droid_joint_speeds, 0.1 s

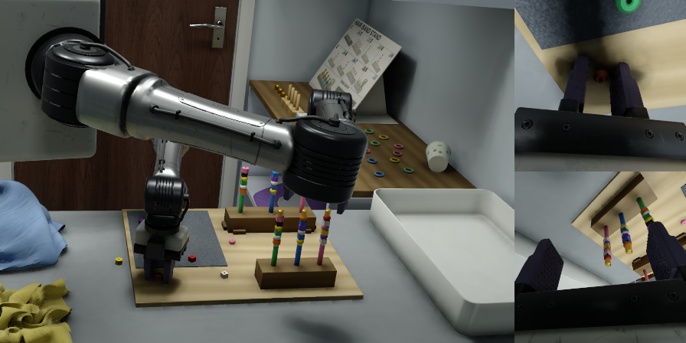R joints 84 45 -93 110 83 -85 20, 491 -199 246, 0 0 -100, -70 71 0, 94. L joints 54 9 -109 111 48 -83 -13, 246 -44 25, 0 0 -100, 83 -55 0, 28. Torso joints 408. Base. Camera -179 -1295 831, 41 82 -39, 91 -40 11

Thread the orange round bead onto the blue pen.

[0.00, 0.00, 0.00, 0.00, 0.00, 0.00, 0.00, 0.00, 0.00, 0.00, 0.00, 0.00, 0.00, 0.00, 0.00, 0.91, 0.000, 0.000, 0.000, 0.00]
